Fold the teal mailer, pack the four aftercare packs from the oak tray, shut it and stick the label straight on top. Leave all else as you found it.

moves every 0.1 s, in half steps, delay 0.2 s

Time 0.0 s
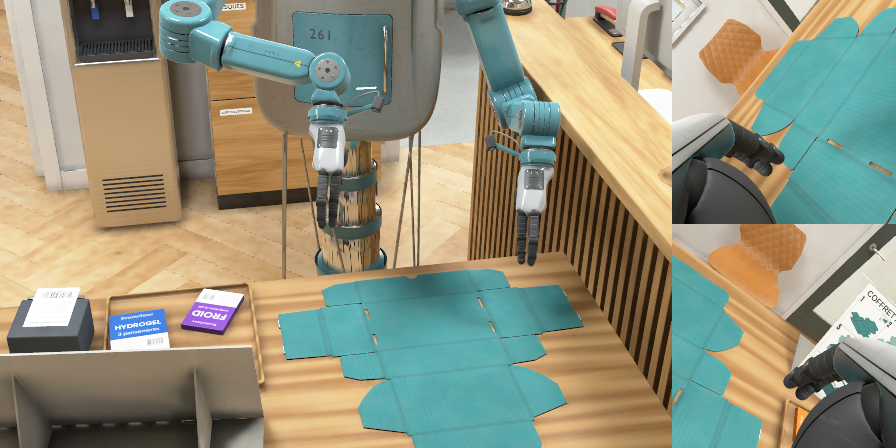C532 R497724631500600500488500401096t515488623i521606624m504606625e432663682 L584751642500600500512500599096t515512623i521394624m504394625e591724734

hold
R500506500e499526503 L500506500e507502501
R500520500e496572506 L500520500e518512501
R500540500e497610510 L500538500e527524502
R499552498e503622512 L500550500e528532504
R502556499e506622515 L504556500e526532505
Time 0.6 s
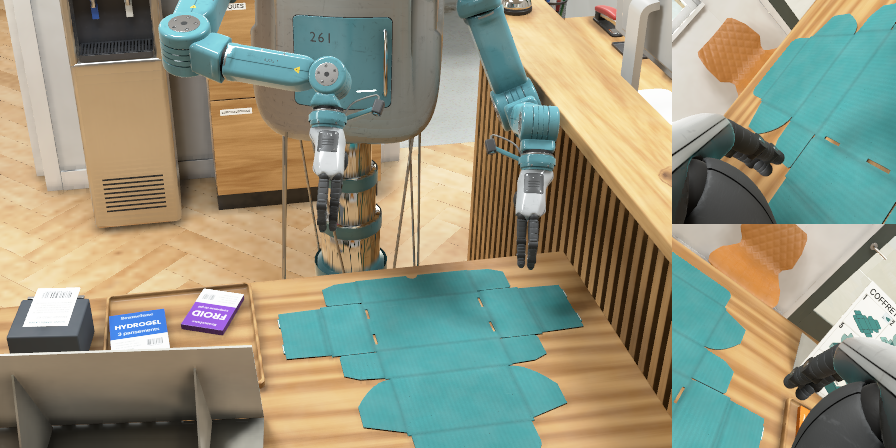C532 R497728631500600500488500401096t515488623i521606624m504606625e431677683 L583756642500600500512500599096t515512623i521394624m504394625e593727735

R510548503e510604513 L512550502e522532502
R509496501e498484494 L507502501
hold
L510506503
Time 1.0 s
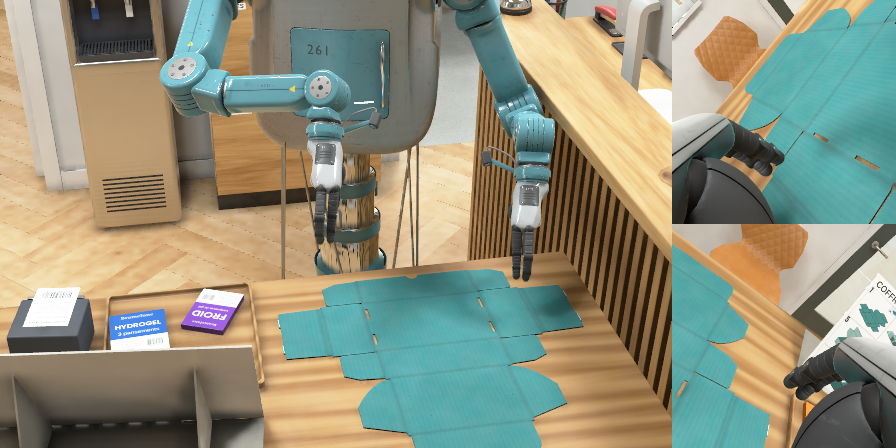C532 R496732631500600500488500401096t515488623i521606624m504606625e432688685 L582759642500600500512500599096t515512623i521394624m504394625e595730735

hold
hold
L505502502
Le487506499
R507500501 L507500501e478510498
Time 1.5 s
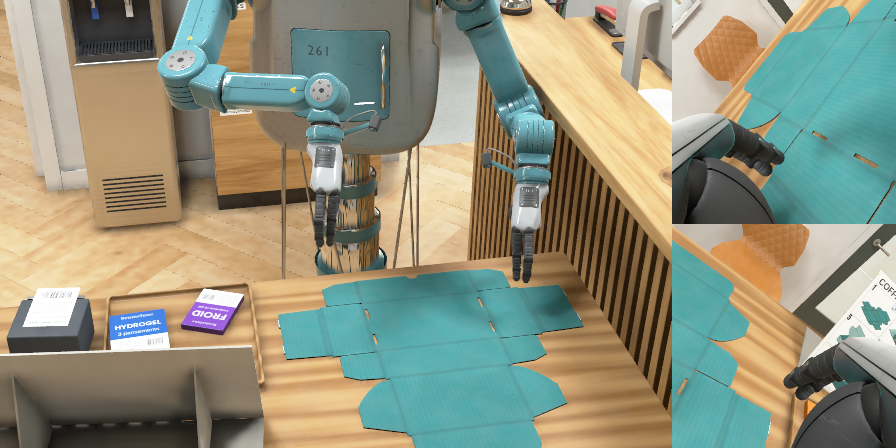C532 R496733631500600500488500401096t515488623i521606624m504606625e431686684 L582760642500600500512500599096t515512623i521394624m504394625e595730735

L502500499e478510498
L496500500500500500500
L498500501
hold
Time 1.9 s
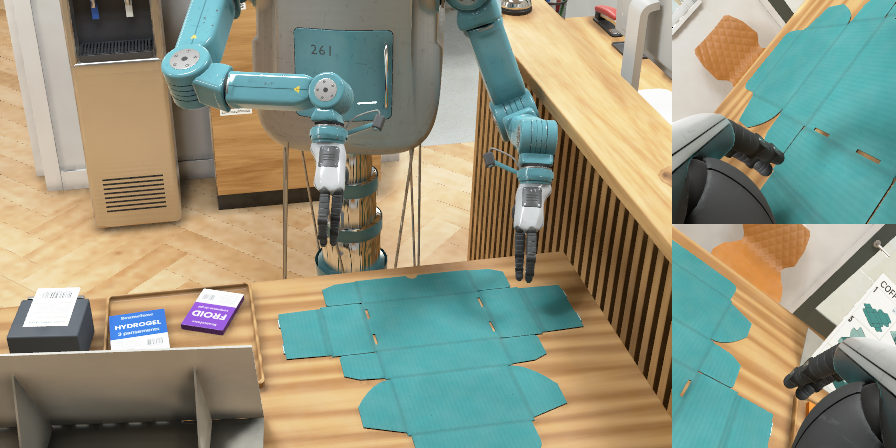C532 R496733631500600500488500401096t515488623i521606624m504606625e432687684 L583760642500600500512500599096t515512623i521394624m504394625e591732735

hold
R479502480491506489500t500503501i500497501m500497500 L488484464496488506500t500497501i500503501m500503500
R458502461480514478500t500508501i500492501m500491500 L477470427494474511500t500492501i500508501m500509500
R447504450477516475500t500512501i500489501m500488500 L471464412493468516500t500488501i500511501m500512500
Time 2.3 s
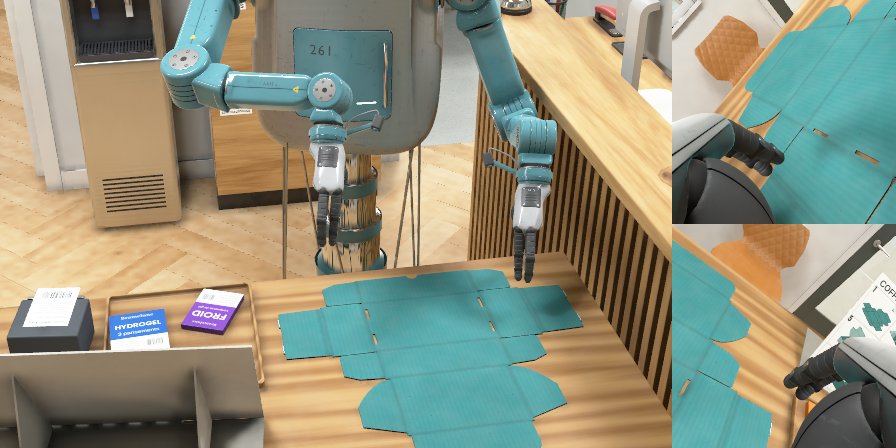C532 R496733630503600497486498401096t515488623i521605624m504606625e430687685 L582759640498600499509501600096t515512623i521395624m504394625e590732733

R450504451477516475500t500512500i500488500m500488500 L472462414493470516500t500488500i500512500m500512500
R451506453476516473500t500511500i500489500m500488500 L472462416493470514500t500489500i500511500m500512500
R451506453476514473500t500503500i500499500m500499500 L472462414493470514500t500497500i500501500m500501500e463484429
R450506451476514473500t500515500i500491500m500494500 L470464415491468515500t500486500i500509500m500506500e478476431
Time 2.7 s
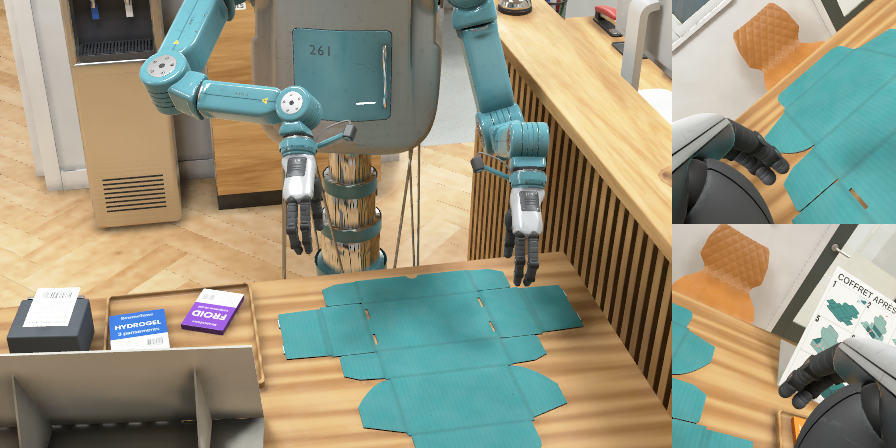C532 R485733618520596479473485405072t515503624i521590626m504591625e419693690 L576751621488599493486505599072t515497624i521410626m504409625e580731716

R452506450476516473500t500505500i500496500 L472464414491468515500t500495500i500504500e491470435
R453506454476516473500 L472464416491470515500i500503500e484466433
R451506453475516476500t500506500i500496500m500497500 L472462416491470515500t500494500i500504500m500503500e482462434
R453508452475516476500t500498500i500500499m500499500 L470464415493470514500t500501500i500500499m500501500e484456433
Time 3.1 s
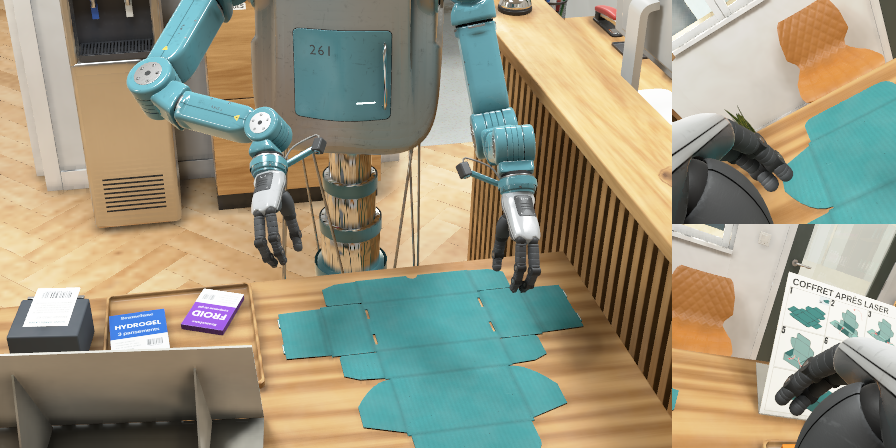C532 R475734607535585460459476412059t515511624i521584626m504585625e413698696 L569743602480597484463508592059t515489625i521415626m504415625e576725701

R456508455477514475500 L474466420492472512500t500502500e483454438
R472504473485510484500i500502500 L484478450494482507500i500498500e488470464
hold
L500500500498498501500
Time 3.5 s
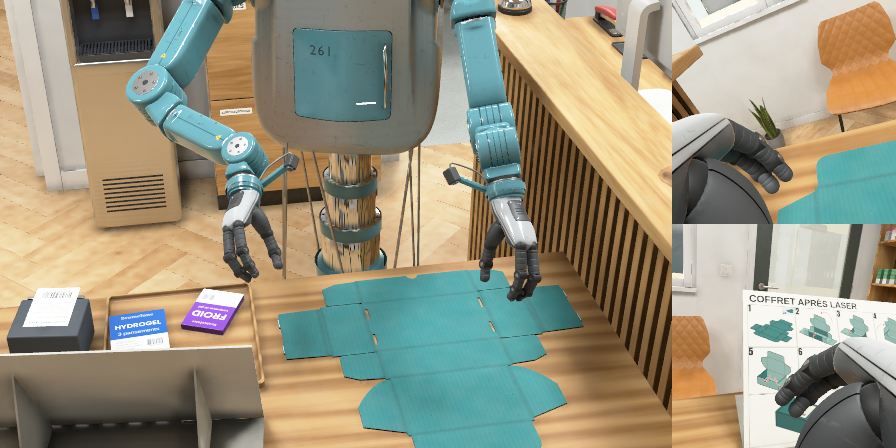C532 R467735598543572445446471421059t515510625i521584625m504584625e412703700 L564736586476594475445508583059t515490625i521416625m504416625e572716688

R502500499500500500500
hold
hold
B500500501
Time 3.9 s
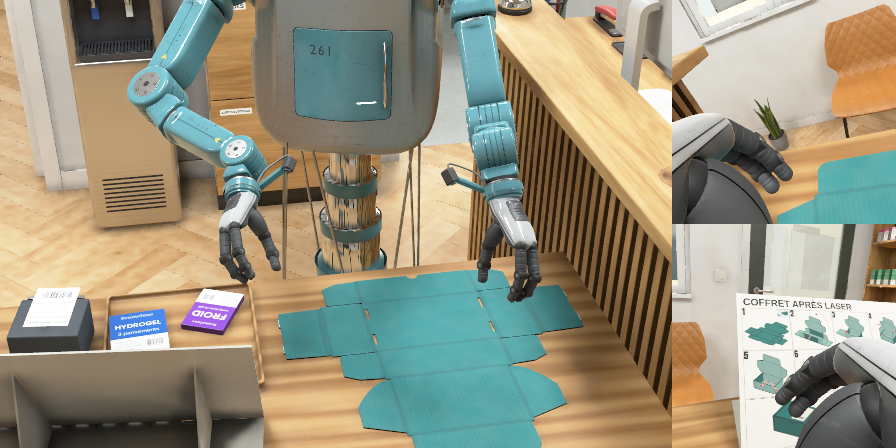C532 R467735598543571444446471421060t515509624i521584625m504584625e413703700 L564736586476593474444508583060t515490625i521415625m504416625e572716688

B499496510
B497489526
B496482543
B495477555
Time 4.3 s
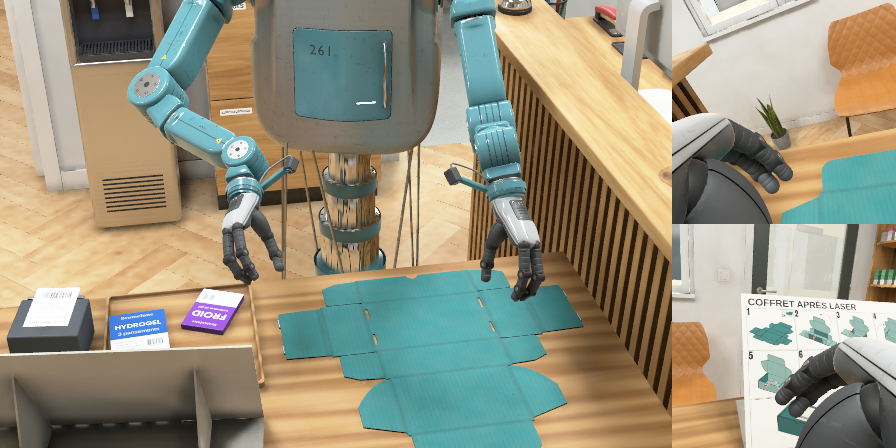C532 R471735597545571446449471419060t515509624i521584625m504584625e413703697 L568737589477593473441508581060t515490625i521415625m504416625e573716692

B495475561
B495476560
L500500500 B495479552
B496485539
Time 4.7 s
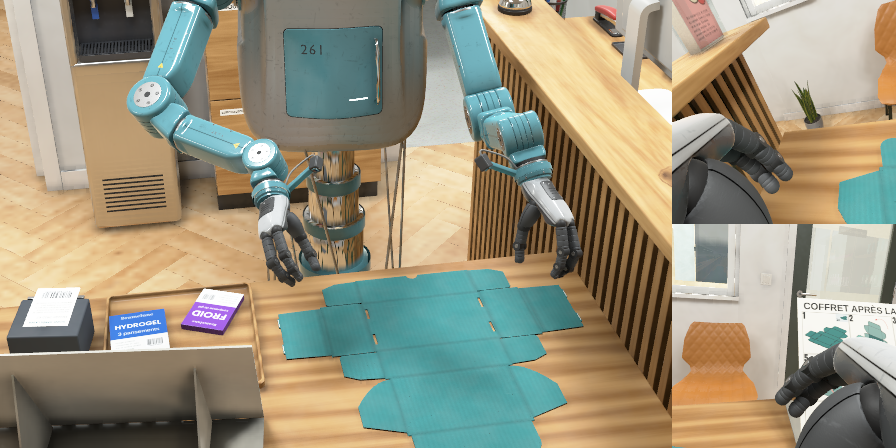C532 R490735597553571455464471411060t515509624i521584625m504584625e415703685 L587736606482593469428509569060t515490625i521415625m504416625e574716708

B498492521
hold
hold
hold
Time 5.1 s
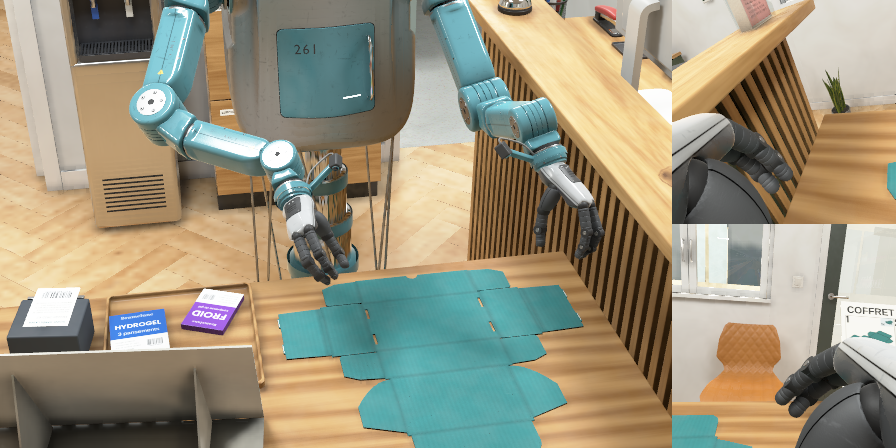C532 R498735598557571459471471409060t515509624i521584625m504584625e417703680 L594736615484593468423509563060t515490625i521415625m504416625e573716715

hold
hold
hold
R502506499e508528514 L500506500
R503520501e526578537 L500520500e485524495
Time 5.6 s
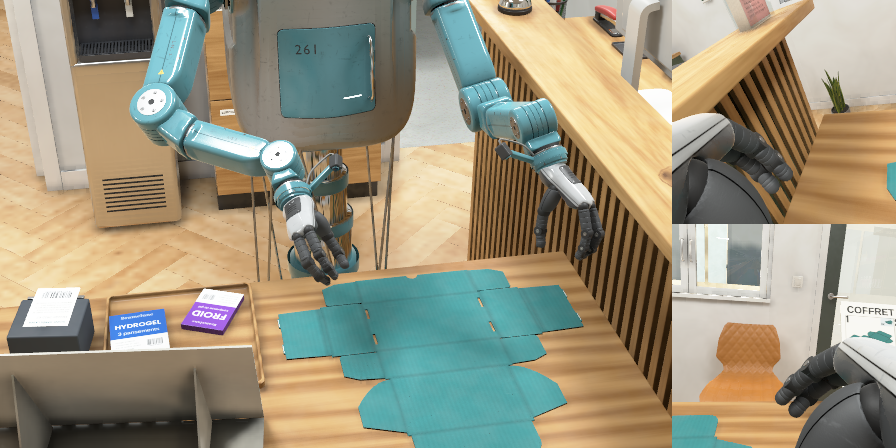C532 R498735598557571459471471409060t515509624i521584625m504584625e417703680 L594736614484593468423509563060t515490625i521415625m504416625e573716715

R503538501e541614554 L500538500e475544491
R499548498e551620557 L499548498e475552491
R497546499e559608554 L500544500e479552491
R498534501e561590549 L500532500e481546490
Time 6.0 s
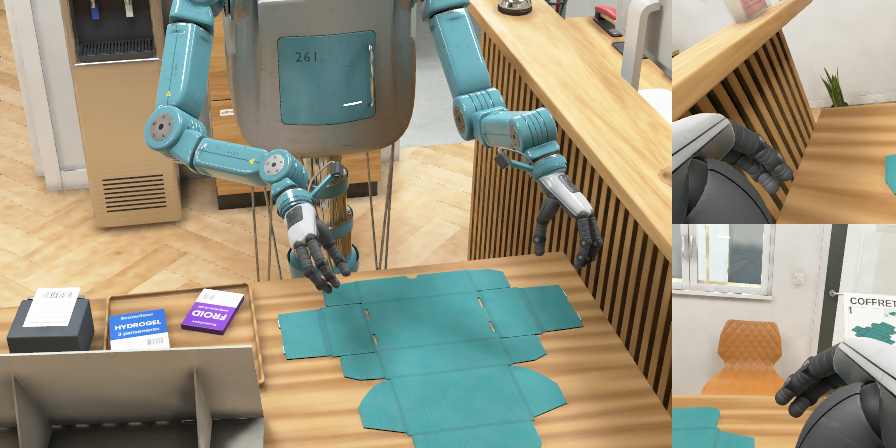C532 R498742598557572460471471409060t515509624i521584625m504584625e425723689 L594744614484593468423508563060t515490625i521416625m504416625e569724714

Re560560542 L500514500e481528490
R498504501e544528529 Le487508494
hold
hold
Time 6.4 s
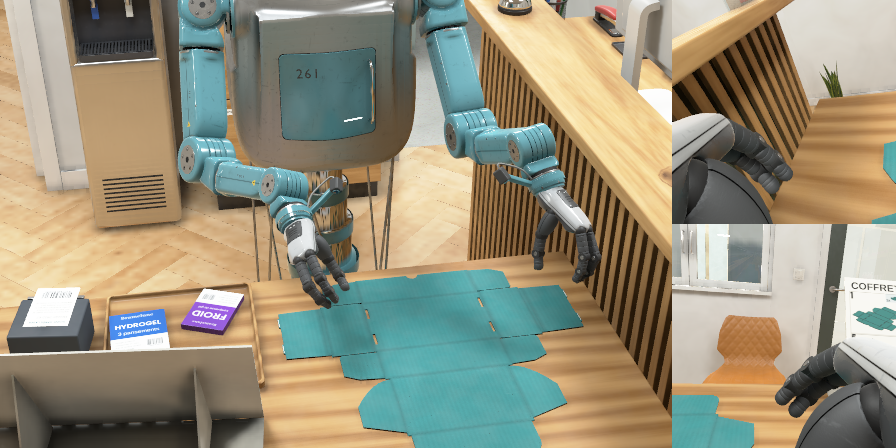C532 R498746598557571459471471409060t515509624i521584625m504584625e436737698 L594748614484593468423509563060t515490625i521416625m504416625e566731712

hold
R496532480e484490483 L507534484494500502500e522502511
R489564461e476478467 L512564467486498503500e541500516
R480580452e489478468 L517580461483498505500e544496512
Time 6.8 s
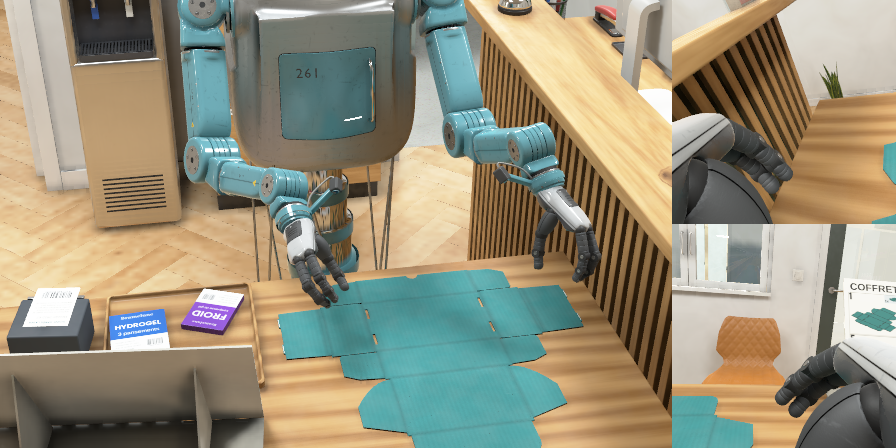C532 R498748597557571459471470409060t515509624i521584625m504584625e435736697 L594750613484593467423509563060t515490625i521416625m504416625e567730713

R481578454502502499500e511480474 L515580462483498507500e534490504
R482576456e530476473 L515580464483498507500e521484489
R485574457 L515576464483498505500
R489558474 L510558477488500503500
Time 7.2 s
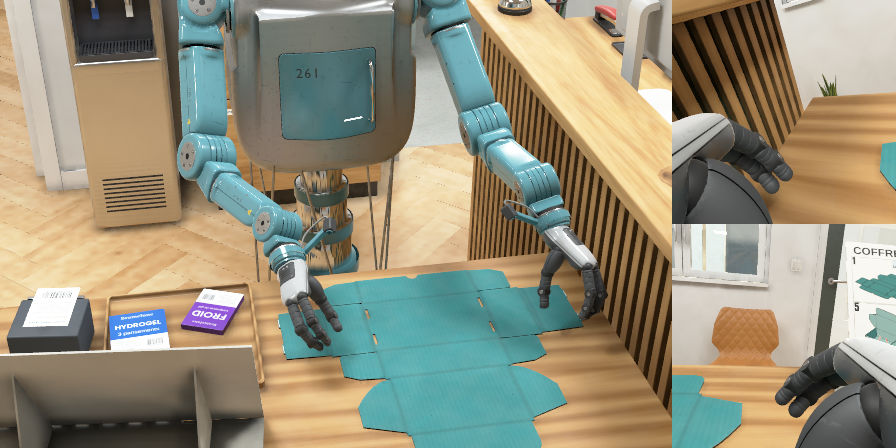C532 R494765586556572459470471409060t515509624i521584625m504584625e436731690 L597766604481588456422513561060t515490625i521416625m504416625e574728713

R496538491 L501538493
R497518499 L500518500498500501500
R501506502
hold
